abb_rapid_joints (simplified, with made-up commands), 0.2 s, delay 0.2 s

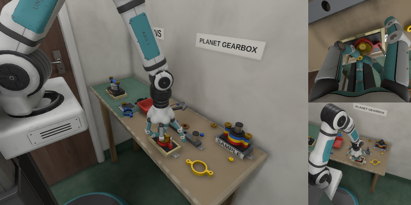R joints 20 29 131 0 21 141, 422 -127 47, 0 0 -100, -94 -33 0, 11, tips 0 -13 132, 89 -29 145, 8 11 132, -8 11 132, -89 -29 145. Torso joints 706. Base. Camera 106 -549 511, 49 72 -50, 82 -57 -2
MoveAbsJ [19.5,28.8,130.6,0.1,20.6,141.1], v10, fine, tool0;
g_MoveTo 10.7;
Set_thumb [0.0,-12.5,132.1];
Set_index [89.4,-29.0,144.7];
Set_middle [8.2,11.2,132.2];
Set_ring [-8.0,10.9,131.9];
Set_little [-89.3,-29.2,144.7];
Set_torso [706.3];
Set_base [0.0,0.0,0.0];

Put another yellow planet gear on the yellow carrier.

MoveAbsJ [19.5,30.2,130.2,0.1,19.5,141.1], v30, fine, tool0;
g_MoveTo 0.0;
Set_thumb [0.0,-6.5,127.7];
Set_index [89.1,-28.7,144.9];
Set_middle [4.2,5.6,127.7];
Set_ring [-4.4,6.1,128.4];
Set_little [-89.2,-29.3,144.7];
Set_base [-0.2,0.1,0.0];
